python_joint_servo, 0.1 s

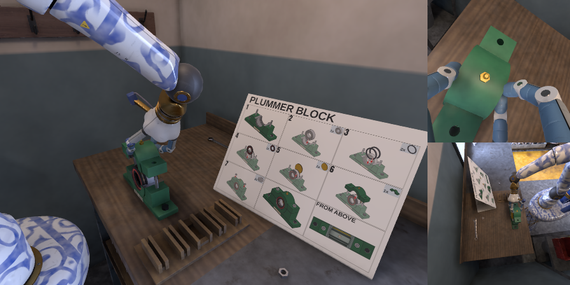R joints 39 14 14 117 41 65 -32, 445 -12 1004, 17 63 -76, 96 -28 -2, 39, tips 0 -59 146, 7 9 142, -9 8 143. Torso joints 497. Base. Camera 51 -475 1292, 75 50 -43, 56 -83 1
arm.servo_j([0.674, 0.237, 0.238, 2.045, 0.724, 1.135, -0.555])
arm.gripper.move(0.039)
arm.move_thumb(0.000, -0.059, 0.146)
arm.move_index(0.007, 0.009, 0.142)
arm.move_middle(-0.009, 0.008, 0.143)
torso.move(0.497)
base.move(0.000, 0.000, 0.000)

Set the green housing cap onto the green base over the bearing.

arm.servo_j([0.678, 0.236, 0.235, 2.041, 0.723, 1.150, -0.552])
arm.gripper.move(0.024)
arm.move_thumb(0.000, -0.024, 0.140)
arm.move_index(0.010, -0.011, 0.137)
arm.move_middle(-0.006, -0.013, 0.134)
